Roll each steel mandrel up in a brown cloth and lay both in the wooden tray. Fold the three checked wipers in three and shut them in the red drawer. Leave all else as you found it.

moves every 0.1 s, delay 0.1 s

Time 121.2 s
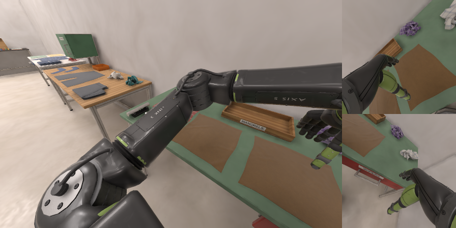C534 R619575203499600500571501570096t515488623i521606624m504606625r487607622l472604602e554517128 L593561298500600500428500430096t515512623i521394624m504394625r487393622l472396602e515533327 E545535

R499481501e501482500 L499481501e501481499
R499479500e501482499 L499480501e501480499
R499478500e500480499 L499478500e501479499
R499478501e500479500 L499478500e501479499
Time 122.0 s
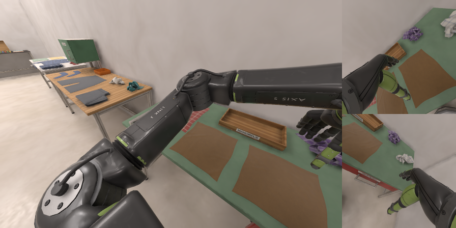C534 R619575203499600500571501570096t515488623i521606624m504606625r487607622l472604602e554517128 L593561298500600500428500430096t515512623i521394624m504394625r487393622l472396602e515534327 E545535

R499479500e500481500 L499479500e501480499
R499480501e501481500 L499480500e501481499
R499480501e501481500 L498480500e501481500
R498481500e501481500 L498481500e501481500
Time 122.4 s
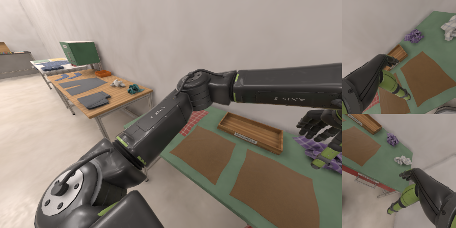C534 R619575203499600500571501570096t515488623i521606624m504606625r487607622l472604602e554516128 L593561298500600500428500430096t515512623i521394624m504394625r487393622l472396602e515532327 E545535

R498484500e501480500 L499484500e501482501
R499489500e501485500 L499489500e501487500
R499495500
hold
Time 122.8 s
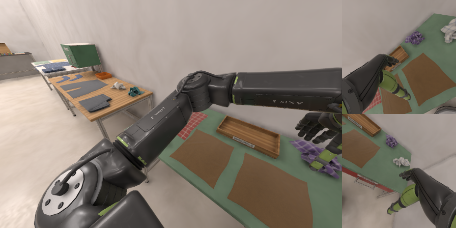C534 R619577203499600500571501570096t515488623i521606624m504606625r487607622l472604602e554516128 L593563298500600500428500430096t515512623i521394624m504394625r487393622l472396602e515534327 E545535

L498498500
R498497500
hold
L497498501t500496501i500504501m500505500r500505500l500503502
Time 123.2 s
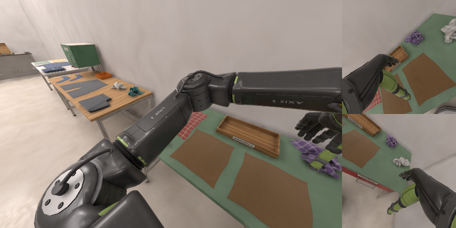C534 R619577203499600500571501570096t515488623i521606624m504606625r487607622l472604602e554516128 L593563298500600500428500430096t515512623i521394624m504394625r487393622l472396602e515533327 E545535

L489499508t500489501i500512501m500512500r500512500l500509505e489493507
L479501515t500489501i500514501m500512500r500512500e479491515
L472502520500499500500t500488500i500511500m500512500r500512500l501509504e475497519
L469503521t500489500i500509500m500511500r500511500l501510503
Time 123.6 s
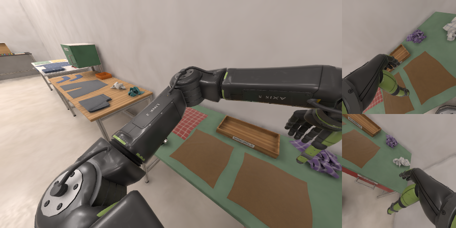C534 R619577203499600500571501570096t515488623i521606624m504606625r487607622l472604602e554516129 L588564302500600500428500430079t515501624i521408626m504406625r488405622l472404607e510531331 E545535

L468504522500499500500t500493500i500503500m500502500r500506500l500506502
L467505523i500502500m500503500r500503500l500504501
L465507525t500493500i500503500m500502500r500502500
L463508526499499500500t501483499i500509500m500506500
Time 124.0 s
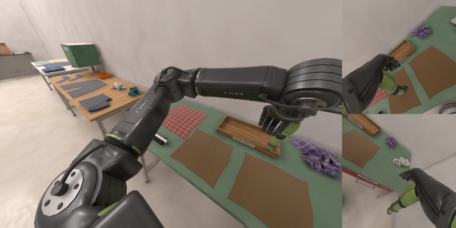C534 R619577203499600500571501570096t515488623i521606624m504606625r487607622l472604602e554516128 L574566312501600500429501429064t515492624i521414626m504413625r488414622l472412609e498533340 E545535

L462509527t500497500i500501500m500501500
L461510527500499501500t500505500m500501500
L460511527t499509500
L460512528500499500500
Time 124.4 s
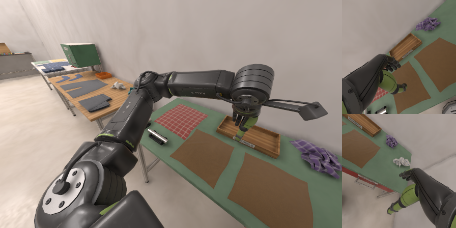C534 R619576202499600500571501570096t515488623i521606624m504606625r487607622l472604602e554516128 L560570323501600500430500428055t515486624i521417626m504416625r488415622l473413609e480538348 E545535

L460514528500499500500
L459515528500499501500
L459515528500499501500
L459516529500499500500
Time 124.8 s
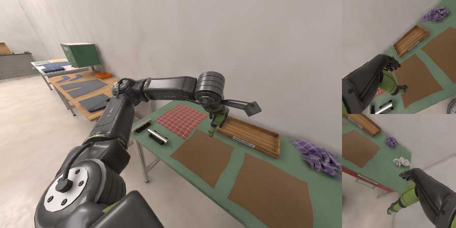C534 R619576202499600500571501570096t515488623i521606624m504606625r487607622l472604602e554516128 L541577337500600500431500427060t515491624i521416626m504416625r488415622l473413609e458545351 E545535

L459517529500498500500
L459517528
L460518527
L461518526500499500500
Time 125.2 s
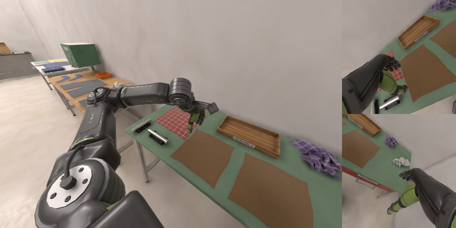C534 R619576202499600500571501570096t515488623i521606624m504606625r487607622l472604602e554516128 L524585349500600500433500426060t515491624i521416626m504416625r488415622l473413609e436552347 E545535

L462518525
L463518525500499500500
L464519525
L465521524500499501500
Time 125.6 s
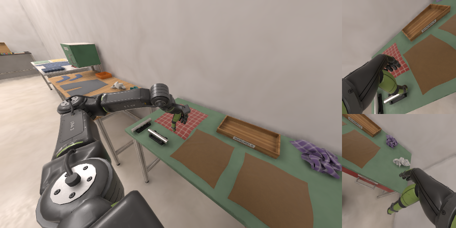C534 R619576202499600500571501570096t515488623i521606624m504606625r487607622l472604602e555516128 L508593361501600500434500425060t515491624i521416626m504416625r488415622l473413609e417556338 E545535

L467522522500498501500
L469522521
L470522520
L472523519501499500500
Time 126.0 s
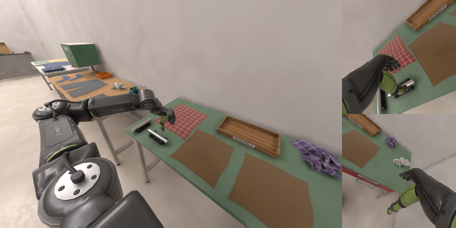C534 R619576202499600500571501570096t515488623i521606624m504606625r487607622l472604602e555516128 L494603371500600499435499424060t515491624i521415626m504416625r488415622l473413609e406556328 E545535

L474522517
L476521516500499500500
L478519514
L480517513
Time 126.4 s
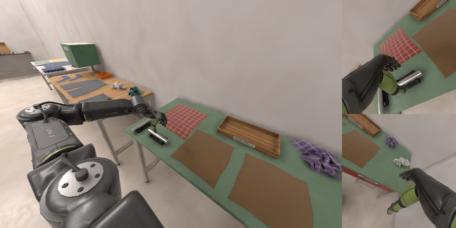C534 R619576202499600500571501570096t515488623i521606624m504606625r487607622l472604602e555516128 L484612378500600500436500423060t515491624i521415626m504416625r488415622l473413609e401555323 E545535

L488511508
hold
hold
L501499500
E499501
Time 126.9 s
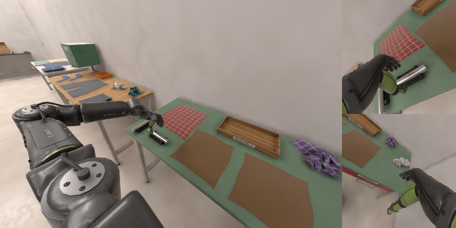C534 R619576202499600500571501570096t515488623i521606624m504606625r487607622l472604602e555516128 L478617381500600500436500423060t515491624i521415626m504416625r488415622l473413609e400554321 E545535

E487516
E464542
E443567
E436575
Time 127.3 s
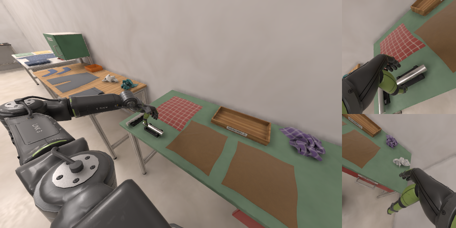C540 R621574214499600500565501576096t515488623i521606624m504606625r487607622l472604602e563514134 L466615380500600500443500418060t515491624i521415626m504416625r488415622l473413609e393552313 E540541

E449560
hold
hold
hold
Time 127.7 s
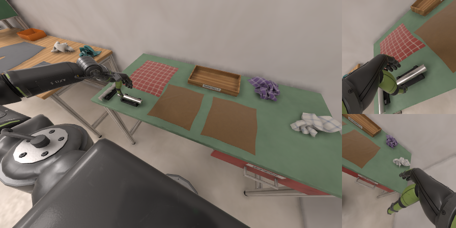C554 R622570243500600500548501588096t515488623i521606624m504606625r487607622l472604602e582510153 L435610373500600500461500408060t515491624i521415626m504416625r488415622l473413609e378548293 E528555

hold
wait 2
L501500500t500498500m500501500r500501500
L501506500500499500500t500495500i500504500m500505500r500505500l500504500
L500514501
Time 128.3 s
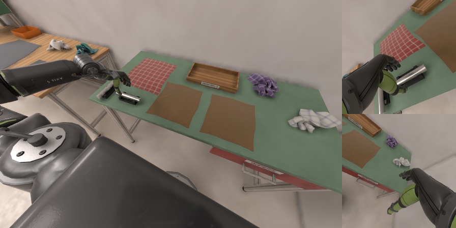C554 R622570244500600500547501588096t515488623i521606624m504606625r487607622l472604602e583509154 L434611373500600500462500408058t515490624i521416626m504417625r488416622l473413610e377548292 E528555

L500519501i500504500m500503500l500503500
L500521501t500495500l500502500
L500522501500499500500t500501500i500500499
L500521502t500501500i500501500
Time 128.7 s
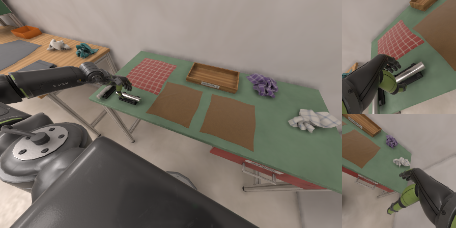C554 R622570244500600500547501588096t515488623i521606624m504606625r487607622l472604602e583509154 L434619373500600500463500407049t515484624i521420626m504421625r488420622l473418610e378548294 E528555

L501519501
L501516501500499500500
L500509501
hold
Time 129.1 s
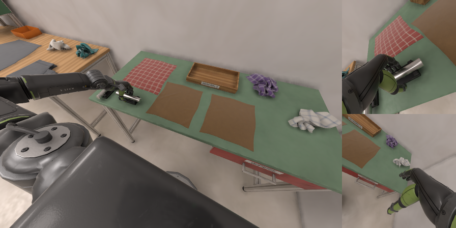C554 R622570244500600500547501588096t515488623i521606624m504606625r487607622l472604602e583509154 L434627373500600499464500407050t515486624i521421626m504421625r488420622l473418610e379549297 E528555

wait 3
L501499500
hold
L501498500
hold
hold
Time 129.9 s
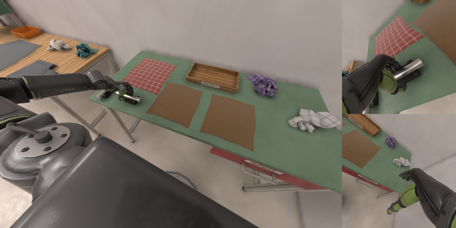C554 R622570244500600500547501588096t515488623i521606624m504606625r487607622l472604602e583509154 L434627373500600500464500407050t515486624i521421626m504421625r488420622l473418610e380549297 E528555

hold
Lt500495500i500505500m500505500r500505500l500503500
hold
Li500506500m500505500r500505500l500503500
Lt500496500i500506500m500505500r500505500l500503500
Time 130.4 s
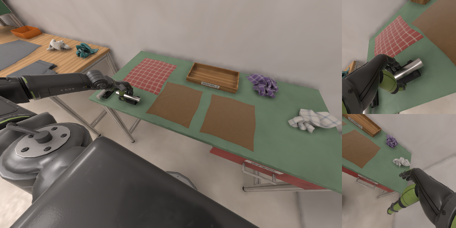C554 R622570244500600500547501588096t515488623i521606624m504606625r487607622l472604602e583509154 L434627373500600500464500407042t515482624i521425626m504425625r488424622l473421610e380549297 E528555

Lt500496500i500506500m500505500r500505500l500503500
Lt500496500i500500499m500500499r500505500l500503500
Lt500496500m500499499r500500499l500503500
Lt500496500i500499500r500499500l500503500
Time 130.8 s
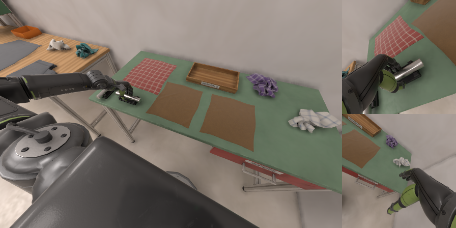C554 R622570244499600499547501588096t515488623i521606624m504606625r487607622l472604602e583509154 L434627373500600500464500407035t515478624i521428625m504427625r488429622l473425610e379549297 E528555

Lt500496500i500499500l500504500
Lt500496500l500504500
Lt500496500l500504500
Lt500496500l500505500
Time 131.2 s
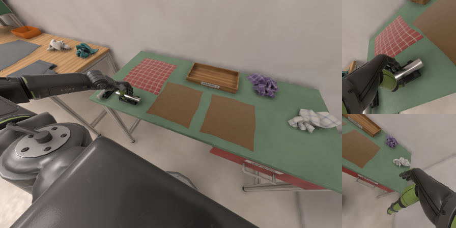C554 R622570244500600500547501588096t515488623i521606624m504606625r487607622l472604602e583509154 L434627373500600500464500407031t515473624i521426625m504426625r487427622l472430610e380549297 E528555

Lt500496500l500505500
Ll500506500
Lt500497500l500506500
Lt500497500l500506500
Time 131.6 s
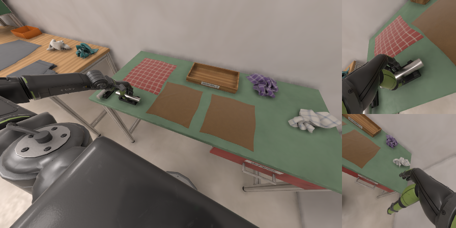C554 R622570244499600500547501588096t515488623i521606624m504606625r487607622l472604602e583509154 L434627373500600500464500407027t515468624i521426625m504426625r488427622l472436610e380549297 E528555

Lt500497500l500503500
Lt500496498i500502500m500501500r500501500l500491499
Lt500494498i500503500r500502499
Lt500494498i500504500m500502500l500493499
Lt500493498i500504499
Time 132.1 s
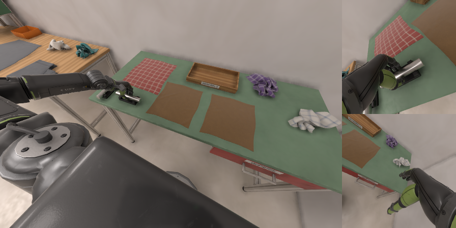C554 R622570244499600500547501588096t515488623i521606624m504606625r487607622l472604602e583509154 L434627373500600500464500407025t515467624i521427625m504426625r487427622l472434609e379549297 E528555

Lt501492498i500505499m500503500r500501500
Lt501491497l500501500
Lt501490497i500505499m500503499
Lt501489497i500506499r500502500
Lt501488496m500504499
Lt501487496i499507499r500503499
hold
Lt502485495i500508499m500505499
Lt502484494i500509498
hold
L500498501t502482493i499510497m500506498
L500496501
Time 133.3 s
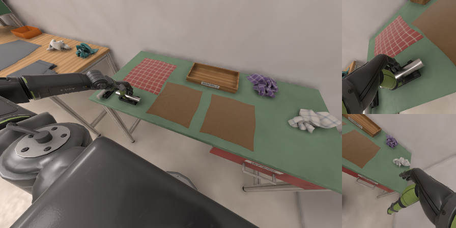C554 R622570244500600500547501588096t515488623i521606624m504606625r487607622l472604602e583509154 L434627373500600500464500407022t515465624i521428625m504427625r487428621l472430609e380549297 E528555

L501493501t502480493i500511498
L501489500t502479492i500512498m500507498
L501488500t502480492r500503500
L500491499t501490496m500503500r500501500l500501500
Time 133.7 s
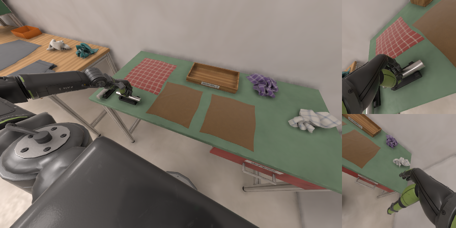C554 R622570244500600500547501588096t515488623i521606624m504606625r487607622l472604602e583509154 L434624374500600500464500407000t517450618i521437624m504433623r487430621l472430609e379549296 E528555

L500492500t500498500m500501501r500501500
L500492501t500497499i500504499m500502500r500501500
Lt498513507i500499502m500502502r500503501l500505500
Lm500502502r500503501
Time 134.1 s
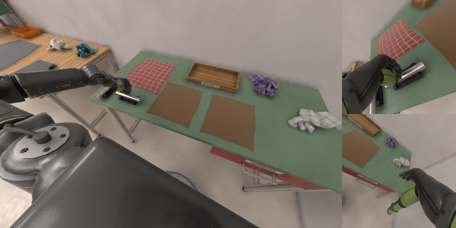C554 R622570244500600500547501588096t515488623i521606624m504606625r487607622l472604602e583509154 L434621374500600500464500407000t516448618i521438624m504435624r487432621l472431609e379548295 E528555

Lt499509505i500501501m500503501r500504500l500505500
Lt500500501i500504500m500505500r500505500l500505500
Li500505500m500506500r500505500l500504500
Lt500510500i500497500m500497500r500499500l500495500
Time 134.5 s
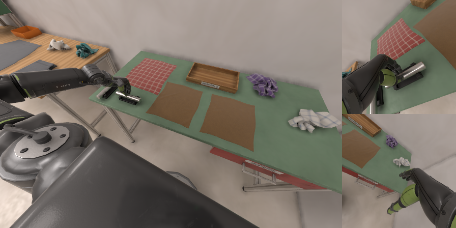C554 R622570244500600500547501588096t515488623i521606624m504606625r487607622l472604602e583509154 L434621374500600500464500407003t515458624i521440625m504439626r487437622l472439609e379548295 E528555

L501500501t501521500i500484500m500488499r500487500l500485501
L502500502t500523500i500484500m500481500l499485501
L502501502t500518500i500487500m500487500r500490500l500487500
L502501502m500493500r500494500
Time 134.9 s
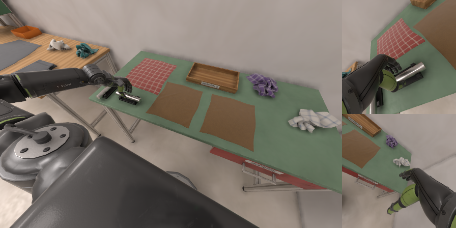C554 R622570244500600500547501588096t515488623i521606624m504606625r487607622l472604602e583509154 L434621374500600500464500407032t515475625i521427625m504429625r487427622l472426610e379548296 E528555

Lt500504500r500496500
hold
hold
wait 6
L501502501
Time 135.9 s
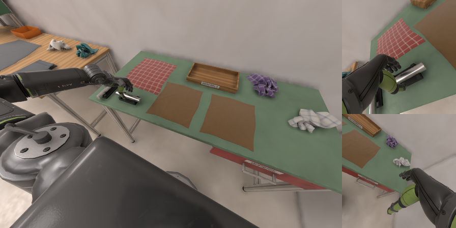C554 R622570244500600500547501588096t515488623i521606624m504606625r487607622l472604602e583509154 L435621374500600500464500407048t515485625i521422625m504422625r487421622l472419609e379549296 E528555

L500506501
L500509500
L500510500
L501509501
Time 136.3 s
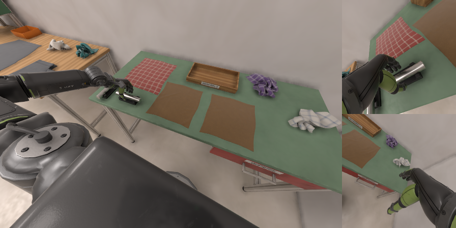C554 R622570244500600500547501588096t515488623i521606624m504606625r487607622l472604602e583509154 L435624374500600499464500407048t515485625i521422625m504422625r487421622l472419609e379549297 E528555

L501509501
L500509501
L499508501
L500504500
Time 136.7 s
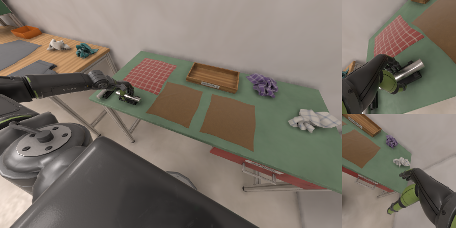C554 R622570244500600500547501588096t515488623i521606624m504606625r487607622l472604602e583509154 L435628375500600500464500407048t515485625i521422625m504422625r487421622l472419609e380549299 E528555

hold
hold
hold
Lt500494500i500505500m500504501r500505500l500504500
hold
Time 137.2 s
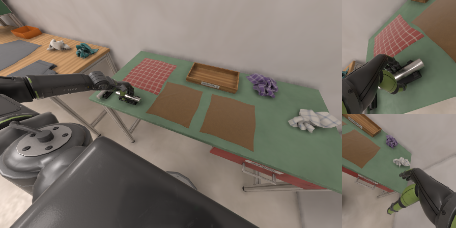C554 R622570244500600500547501588096t515488623i521606624m504606625r487607622l472604602e583509154 L434629375500600500464500407047t515484625i521422625m504422625r487421622l472419609e380550299 E528555

Lt500494500i501500500m500505500r500505500l500504500
Lt500495500i500498500m500506500r500505500l500504500
Lt500496500m500506500r500505500l500504500
Lt500496500m500505500r500505500l500504500
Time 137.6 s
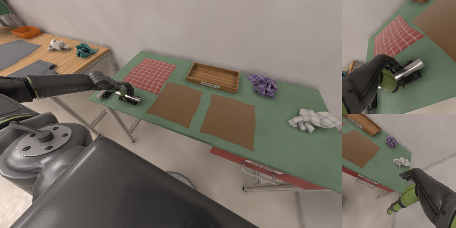C554 R622570244499600500547501588096t515488623i521606624m504606625r487607622l472604602e583509154 L435629375500600500464500407036t515477625i521424625m504429625r487429622l472425609e380550299 E528555

Lt500495500m500505500r500505500l500505500
Lt500495500m500505500r500501500l500505500
Lt500494500m500501500l500505500
Lt500495500l500505500
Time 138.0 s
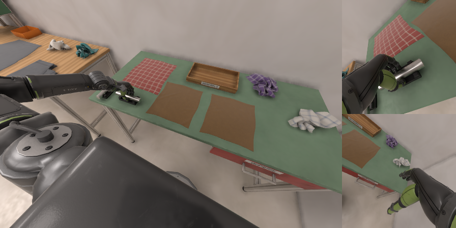C554 R622570244499600500547501588096t515488623i521606624m504606625r487607622l472604602e583509154 L435629375500600500464500407030t515473625i521422626m504433626r487432622l472431609e380550299 E528555

Lt501489497i500506499m500504499r500502499l500500499
Lt502480493i500512498m500508497r500504499l500498500
Lt503472488i500515497m501511496r501505498l500498500
Lt502474489r501506498
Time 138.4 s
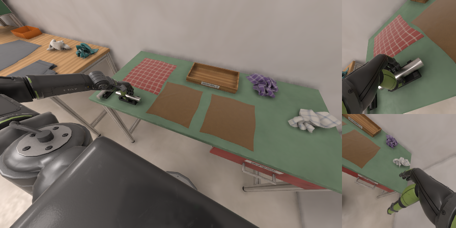C554 R622570244499600500547501588096t515488623i521606624m504606625r487607622l472604602e583509154 L435629375500600500464500407023t516469624i521429625m504432626r487431622l472432609e380550299 E528555

Lt502474489i500509498m501513496l500502500
Lm500513496r500505499
Li499508498
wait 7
L500498501
L500495501
L500492501
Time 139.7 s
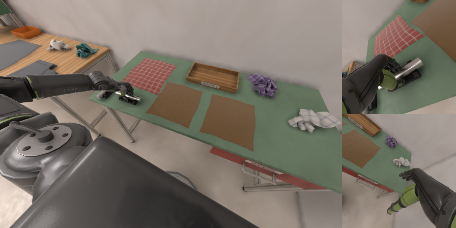C554 R622570244499600500547501588096t515488623i521606624m504606625r487607622l472604602e583509154 L435629375500600500464500407020t516468624i520432624m504433625r487432622l472433609e380550299 E528555

L501488500t500475490i500509498r501505499
L502486500501500500500
L502486500
L501485500
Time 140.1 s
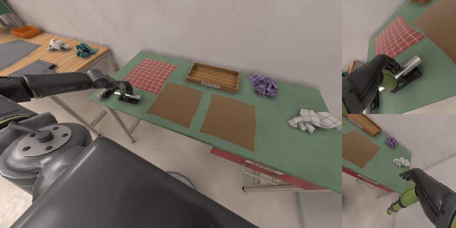C554 R622570244500600499547501588096t515488623i521606624m504606625r487607622l472604602e583509153 L434627374500600499464500407020t518467624i520431624m503433626r488433621l472434609e380549297 E528555

L501487500
Lt497476490i500511497m501513495r500505499
hold
hold
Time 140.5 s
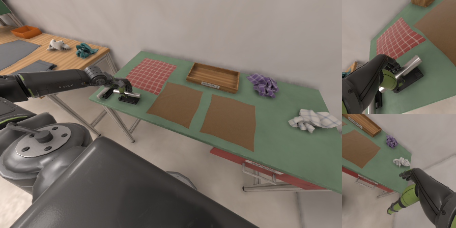C554 R622570244500600499547501588096t515488623i521606624m504606625r487607622l472604602e583509153 L434623375500600500464500407020t518467624i520431624m503433626r488433622l472434609e380549297 E528555

hold
L502496499
L502495498
Lt496476490
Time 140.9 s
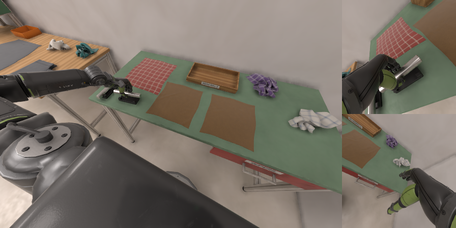C554 R622570244500600499547501588096t515488623i521606624m504606625r487607622l472604602e583509153 L434623375500600500464500407020t517467624i520431624m503433626r487434622l472434609e380549296 E528555

hold
hold
L509493499500501500500
L517490498
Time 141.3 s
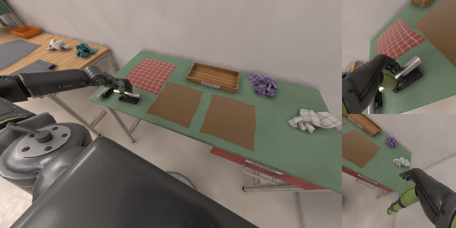C554 R622570244500600499547501588096t515488623i521606624m504606625r487607622l472604602e583509153 L435623374500600500464500407020t517467624i520431624m503433626r487433622l472434609e380548296 E528555

L523489497501502500500
L524490497501503501500t496476491r501506498
L526493496500503500500
L528495495500502500500
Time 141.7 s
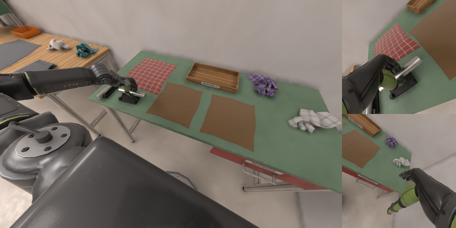C554 R622570244500600499547501588096t515488623i521606624m504606625r487607622l472604602e583509153 L444620373500600500461500408020t516468624i520432624m504433626r488434622l472434609e381549299 E528555

L530497494500502500500t496475490i501509498r500505499
L531497494500503500500
L533497494500503500500
L534497493500503500500
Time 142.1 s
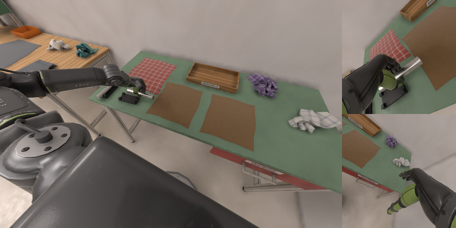C554 R622570244500600499547501588096t515488623i521606624m504606625r487607622l472604602e583509153 L457620371500600500457500410020t515469624i521432624m504434626r487433622l472434609e384552306 E528555

L535497492500503500500
L534498492500503500500
L534498492500503500500
L534498492501503500500e520506521
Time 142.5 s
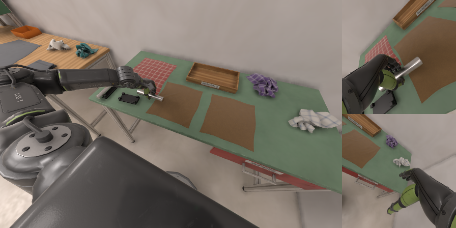C554 R622570244500600499547501588096t515488623i521606624m504606625r487607622l472604602e583509153 L472621368500600499453500412020t515469624i521432624m504434626r487433622l472434609e390555314 E528555

L533498492501503500500e520504520
L532497492500502500500e520505519
L530498492500502500500e519506517
L528499493500503500500e520505516
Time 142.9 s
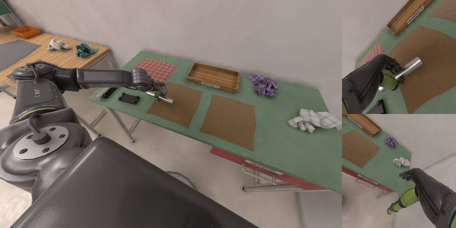C554 R622570244499600499547501588096t515488623i521606624m504606625r487607622l472604602e582509153 L486621364500600500450500413020t515469624i521432624m504434626r487433622l472434609e399558322 E528555

L525500494
L523502494501502500500
L521508493
L519512494
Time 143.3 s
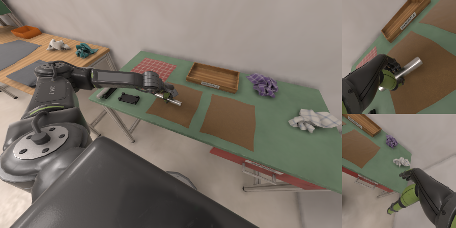C554 R622570244499600499547501588096t515488623i521606624m504606625r487607622l472604602e582509153 L497623362500600500447500415020t515469624i521432624m504434626r487433622l472434609e407561329 E528555

L516513495500501500500
L513511496
L508505497
hold
